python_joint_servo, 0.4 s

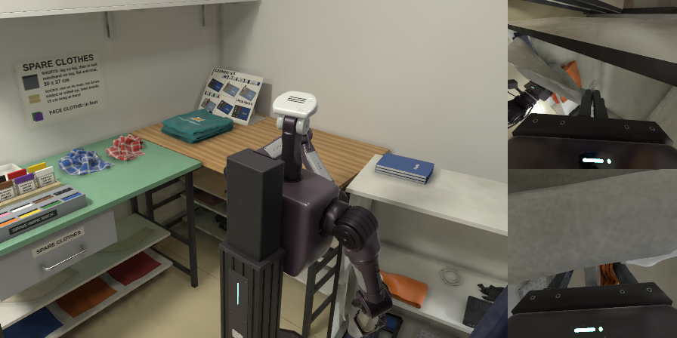R joints 14 15 -62 35 39 27 -38, 551 -159 406, 93 32 -17, 16 5 99, 72. L joints 107 -2 -124 114 -60 -48 110, 471 -56 700, 75 -20 -63, 64 1 77, 4. Torso joints 501. Base. Camera -871 -673 1661, 68 60 -43, 67 -74 2
right.servo_j([0.252, 0.257, -1.077, 0.615, 0.688, 0.476, -0.658])
right.gripper.move(0.072)
left.servo_j([1.873, -0.033, -2.160, 1.987, -1.046, -0.836, 1.921])
left.gripper.move(0.004)
torso.move(0.501)
base.move(0.000, 0.000, 0.000)

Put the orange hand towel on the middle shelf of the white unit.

right.servo_j([0.272, 0.236, -1.070, 0.582, 0.674, 0.481, -0.661])
left.servo_j([1.873, -0.034, -2.160, 1.988, -1.047, -0.839, 1.923])
left.gripper.move(0.002)
